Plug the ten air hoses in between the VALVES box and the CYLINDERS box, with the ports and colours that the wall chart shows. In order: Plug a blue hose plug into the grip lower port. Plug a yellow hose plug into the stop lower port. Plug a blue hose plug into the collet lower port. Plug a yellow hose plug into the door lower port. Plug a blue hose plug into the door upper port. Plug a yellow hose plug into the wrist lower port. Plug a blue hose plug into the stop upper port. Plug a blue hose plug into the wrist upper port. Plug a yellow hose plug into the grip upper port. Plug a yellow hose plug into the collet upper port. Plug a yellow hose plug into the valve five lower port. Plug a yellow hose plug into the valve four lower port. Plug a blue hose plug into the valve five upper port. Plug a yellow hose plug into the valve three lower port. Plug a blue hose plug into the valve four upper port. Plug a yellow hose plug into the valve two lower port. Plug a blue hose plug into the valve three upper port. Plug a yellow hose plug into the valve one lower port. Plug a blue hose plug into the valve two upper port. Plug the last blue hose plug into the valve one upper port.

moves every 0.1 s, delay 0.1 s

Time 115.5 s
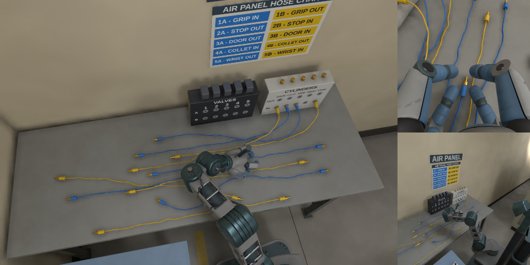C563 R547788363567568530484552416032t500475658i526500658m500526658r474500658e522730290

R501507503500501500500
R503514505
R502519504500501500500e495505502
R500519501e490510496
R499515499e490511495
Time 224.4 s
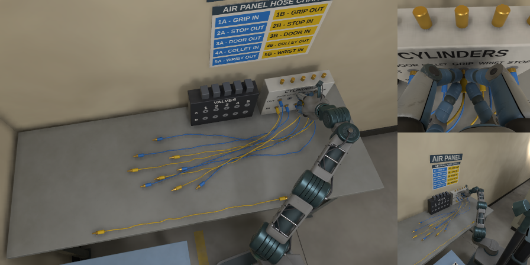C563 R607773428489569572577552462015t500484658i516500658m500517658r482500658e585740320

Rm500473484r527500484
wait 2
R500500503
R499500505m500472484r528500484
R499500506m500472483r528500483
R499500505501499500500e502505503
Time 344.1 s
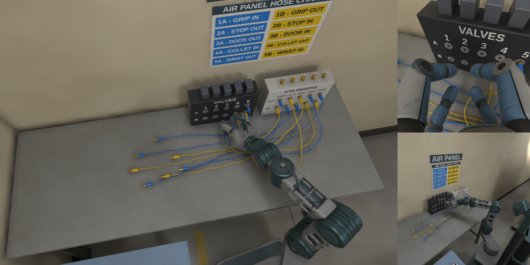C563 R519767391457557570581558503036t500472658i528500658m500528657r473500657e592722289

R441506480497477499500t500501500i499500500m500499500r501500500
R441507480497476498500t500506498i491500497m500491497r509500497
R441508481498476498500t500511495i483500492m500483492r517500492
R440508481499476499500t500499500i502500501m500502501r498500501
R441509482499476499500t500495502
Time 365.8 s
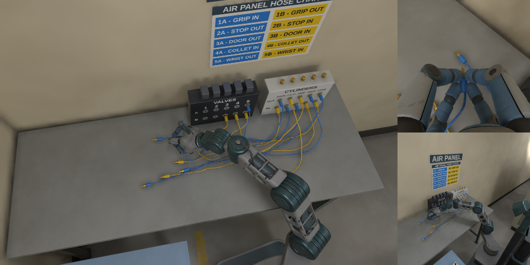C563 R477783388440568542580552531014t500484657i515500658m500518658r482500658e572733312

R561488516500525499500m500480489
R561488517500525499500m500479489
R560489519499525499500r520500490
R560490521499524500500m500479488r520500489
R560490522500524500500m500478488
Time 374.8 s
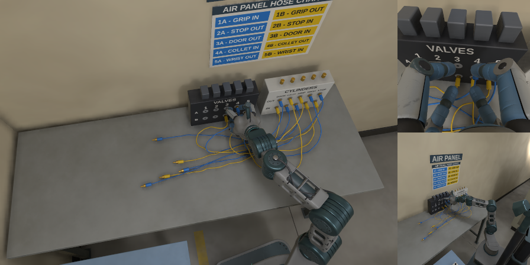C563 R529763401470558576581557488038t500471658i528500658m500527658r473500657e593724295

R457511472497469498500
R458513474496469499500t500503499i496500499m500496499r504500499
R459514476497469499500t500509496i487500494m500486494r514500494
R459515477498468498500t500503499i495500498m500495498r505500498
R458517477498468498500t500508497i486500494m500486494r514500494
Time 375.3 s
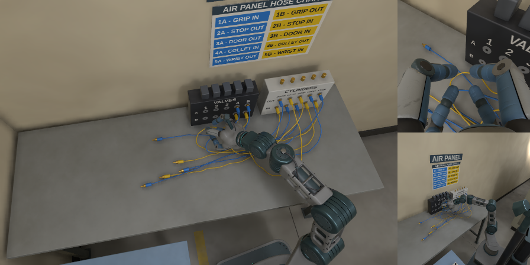C563 R505769386438563548578554530024t500477655i521500655m500521655r480500655e591727302

R458519477498468498500t500498501i502500501m500501501r498500501
R456521478498468498500t500505498i493500497m500493497r507500497e472523543
R457524479498470497500t500495503i510500505m500510505r490500505e466526544
R462526481499473497500i508500504m500509504r491500504e465526540
R469525484499478499500m500510504
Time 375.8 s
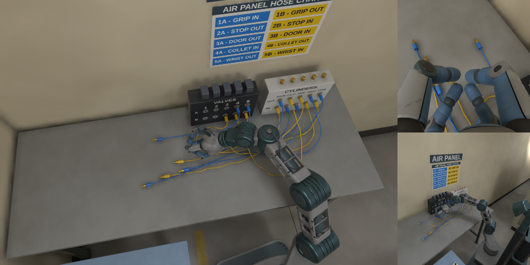C563 R483780374427568507554552566021t500478656i519500655m500518655r482500655e576737322

R480522490499484499500
R489516495500490500500
R496508498500495500500
hold
R500500500
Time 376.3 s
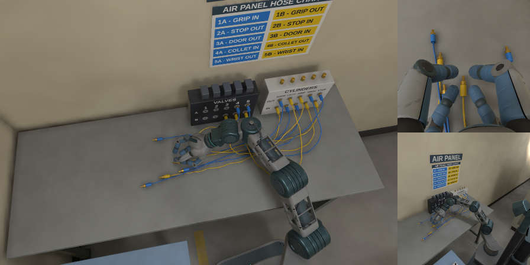C563 R475789370428569491540551576031t500475658i525500657m500525657r475500657e569743330

hold
hold
hold
R498506501
R496512502500501501500
R496517502
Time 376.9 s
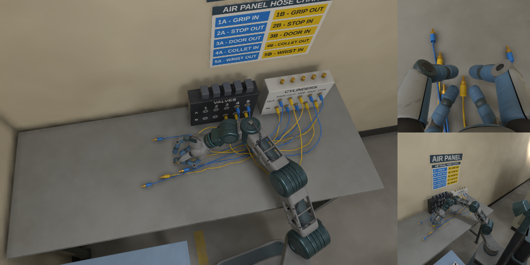C563 R474791370427568492540552576031t500475658i525500657m500525658r475500657e569744330

R499518500
R500516500
R500511501
R500505505
R499502508
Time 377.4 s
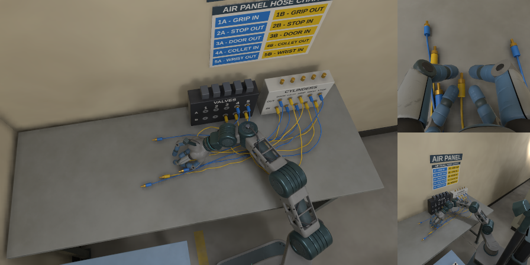C563 R474798371427568492540552576031t500475658i525500657m500525658r475500657e569745330

R500500506
R502500501
R503502498
R503505497t500505500i495500500m500495500r505500500
R502505498
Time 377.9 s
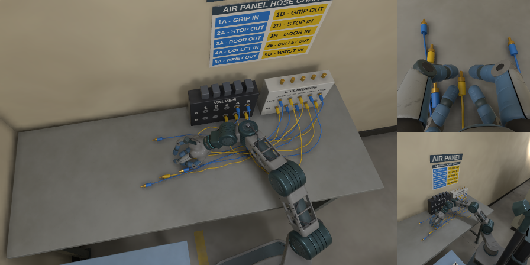C563 R475799372427568492540552576030t500476658i524500657m500525658r475500657e569746331

R501503499t500505500i495500500m500495500r505500500
R500504500t500505500i495500500m500495500r505500500
R500504500t500505500i495500500m500495500r505500500
R500503500t500505500i495500500m500495500r505500500
Rt500505500i495500500m500494500r506500500
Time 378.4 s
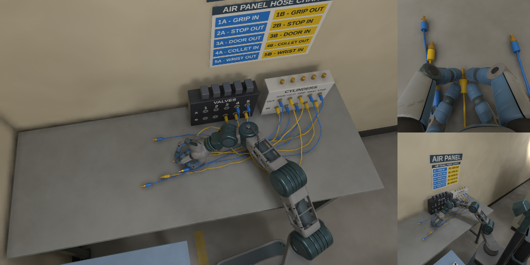C563 R475800371427568492540552576016t500484658i517500658m500519658r481500658e569746330

Rt500505500i495500500m500493499r507500499
Rt500505500i495500500m500492499r508500499
Rt500506500i495500500m500491498r509500498
Rt500496500i503500500m500497498r503500498
Rm500496496r504500496
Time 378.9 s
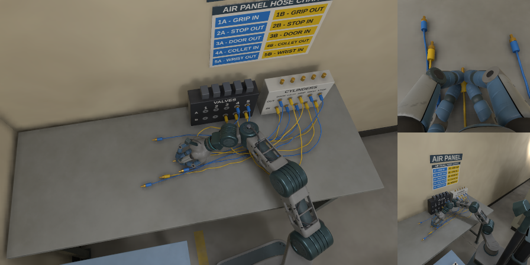C563 R475800372427568492540552576010t500489658i512500658m500518660r482500660e569746330

hold
Rm500495496r505500496
Rm500494497r506500497
hold
Rm500493498r507500498
Rm500492497r508500497
hold
R499502500m500491497r509500497
hold
Rm500490497r510500497
Rm500490496r510500496
Rm500489496r511500496
Rm500489495r511500495
Rm500488495r512500495
Rm500488494r512500494
Rm500487494r513500494
R499501500
R499498500m500487494r513500494
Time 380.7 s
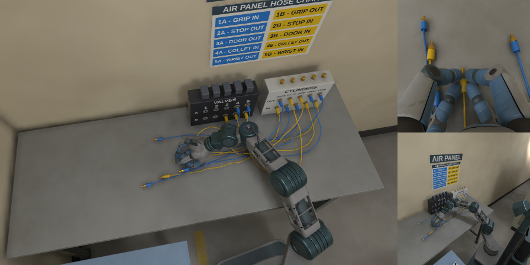C563 R475800372427568492540552576015t500484658i516500658m500518659r482500659e569746330

R499494500m500486493r514500493
R500490500
R501487500500502500500r515500493
R503485502500506500500m500485492
R509483505500512500500r516500492e514489483
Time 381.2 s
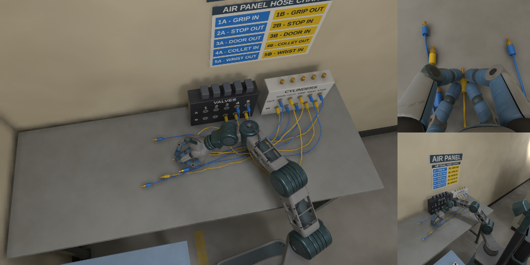C563 R475795372427568495543552574014t500484658i516500658m500518659r482500659e570743329

R516481511500518500500m500484492
R523480516500523500500m500484492
R526482519500527500500m500484491r517500491
R528485520500530500500m500483491
R528488520500530500500r518500491
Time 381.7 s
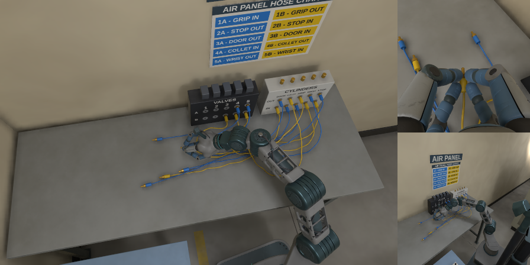C563 R487786381431568525570553549014t500484658i516500658m500518658r482500658e581734314

R527491521500530499500
R526493521500530499500m500482491r518500491
R525494521501530499500m500482490r519500490
R526496522501530499500
R526498523500530499500m500481490
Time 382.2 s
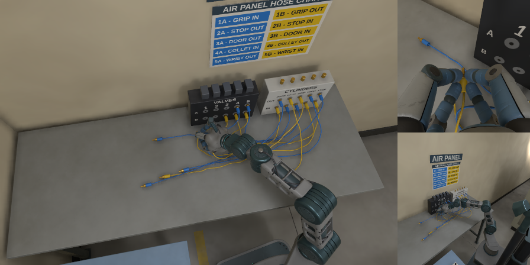C563 R502782393454568557585552506014t500484658i516500658m500517658r482500658e582729305

R526501525500530499500r520500490
R524505525500529499500r520500489
R520510522500525500500m500480490
R514513518501520500500m500480489r521500488e477510511
R507514512501514499500e479511510
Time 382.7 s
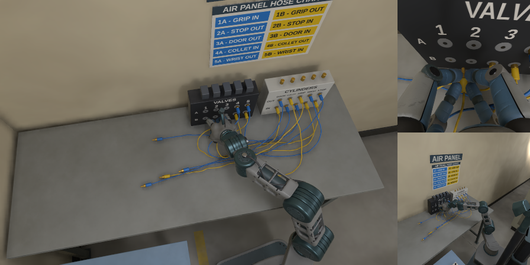C563 R515785405484568571578553467014t500484658i516500658m500517658r483500658e572731308

R502511506500509499500m500479489
R500506503r521500488
Rm500479489
Rm500478488r522500488
hold
Rr522500487
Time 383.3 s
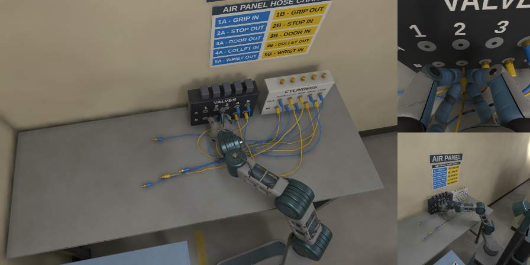C563 R515788407491568572576552461014t500484658i516500658m500517658r483500658e568733310

Rr523500487
R500500501501499500500m500477488
R499501502501497500500m500477487
R499501503
R499501504500499499500m500476486r524500486
R499500505
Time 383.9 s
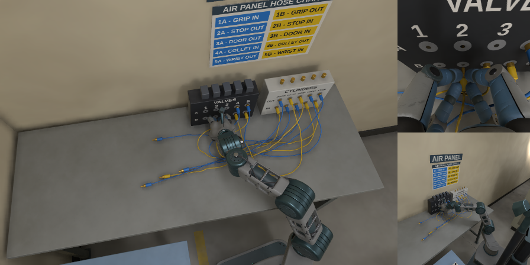C563 R515788409489568573577552463014t500484658i516500658m500517658r483500658e568734310

R499500505
R499500505
R499500505m500475486
R499499505r525500486
Rr525500485
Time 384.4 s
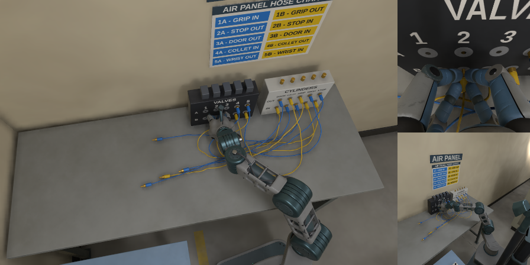C563 R514788411489568572577551463014t500484658i516500658m500517658r483500658e567734312

Rm500475485
Rm500474485
Rr526500485
hold
R500500503r526500484
R499500505m500473484
R499500506r527500484
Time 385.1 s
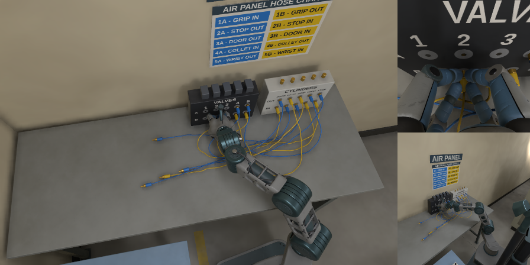C563 R514788411489568572577551463014t500484658i516500658m500517658r483500658e567735313

R499500506
R499500506501500501500
Rm500472484r527500484
R500501506m500472483r527500483
R499501506502500500500
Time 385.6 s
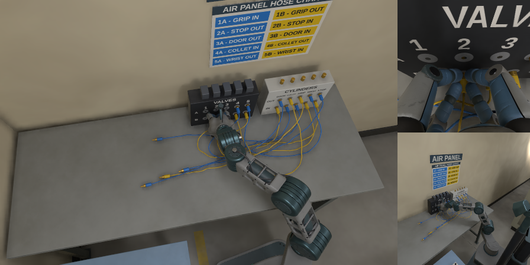C563 R514788412489568572577552463014t500484658i516500658m500517658r483500658e566735313

R499500507r528500483
R499501507m500471483
hold
hold
R499501507502500501500t500499500m500471482r528500482
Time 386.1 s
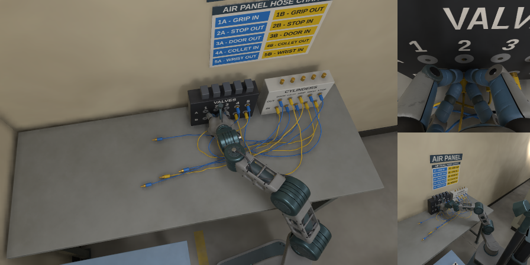C563 R514788413489568573577552463013t500485657i515500657m500517658r483500658e566735313

hold
Rm500470482r529500482
Rt500498501
Rt500497501i502500501
Ri503500501m500470481
Rm500469481
R500500505504500501500t500492502i508500501m500474482r525500483
R500500504509500502500t500491502i509500501
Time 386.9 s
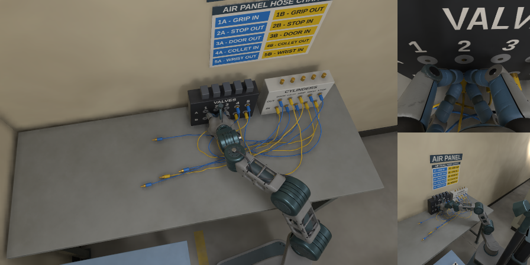C563 R514788413489566574577553464012t500486656i515500657m500517658r483500658e566735313

R500500502514500502500t500481502i518500501m500483485r516500485
R501500501517500503500t500480502i519500502m500485486r514500486
R501500501514500503500t500480502i519500502m500486487r512500487
R500499501t500482503i516500502m500490490r509500490
R499499502502500500500t500484504i514500503m500492492r507500493
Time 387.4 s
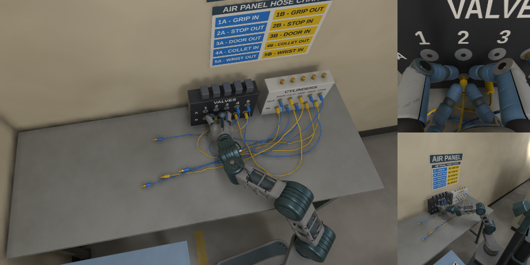C563 R514788413487549586575562477023t500474655i527500655m500516652r484500652e568735309

Rt500493503i504500502m500500501r499500502
Rt500502501i493500499m500504505
Rt500506499i488500497m500503505r498500505
Ri489500497
Rt500503499i492500498m500500501r502500500
